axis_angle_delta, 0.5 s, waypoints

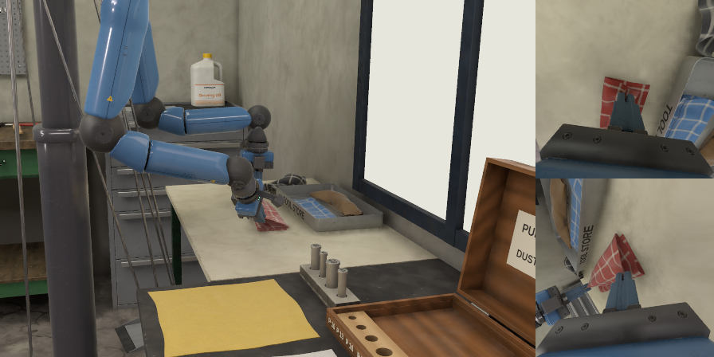R 370 -82 837, 41 59 -69, -40 -57 -72, 2. L 419 143 850, -3 0 -100, 100 -6 -3, 4. Base. Camera -32 -1522 1289, 27 93 -23, 96 -28 1

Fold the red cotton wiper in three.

right position: -0.3 -0.3 -0.4; rotation: -0.97 -0.06 0.24 0.1; gripper: 0.0
left position: -2.1 0.1 -1.5; rotation: -0.05 -1.00 0.00 5.3; gripper: 0.6
